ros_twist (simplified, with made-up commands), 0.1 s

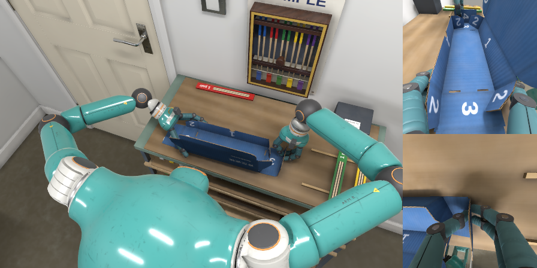R 445 -200 889, -8 15 -98, 3 -99 -16, 0, tips 0 -6 145, 12 8 146, -12 8 146. L 405 118 890, -4 -82 -57, -100 5 0, 126, tips 0 78 145, 12 -66 146, -12 -66 147. Base. Camera -128 -234 1855, 48 29 -83, 39 -92 -9

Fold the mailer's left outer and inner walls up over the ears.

right_twist: {linear: {x: -0.039, y: 0.012, z: 0.004}, angular: {x: -0.72, y: -0.01, z: -0.05}}
right_gripper: {position: 0.000}
right_thumb: {thumb_x: 0.000, thumb_y: 0.000, thumb_z: 0.000}
right_index: {index_x: 0.000, index_y: 0.000, index_z: 0.000}
right_middle: {middle_x: 0.000, middle_y: 0.000, middle_z: 0.000}
left_twist: {linear: {x: 0.000, y: 0.000, z: 0.000}, angular: {x: 0.00, y: 0.00, z: 0.00}}
left_gripper: {position: 0.125}
left_thumb: {thumb_x: 0.000, thumb_y: 0.000, thumb_z: 0.000}
left_index: {index_x: 0.000, index_y: 0.000, index_z: 0.000}
left_middle: {middle_x: 0.000, middle_y: 0.000, middle_z: 0.000}
cmd_vel: {linear: {x: 0.000, y: 0.000}, angular: {z: 0.00}}
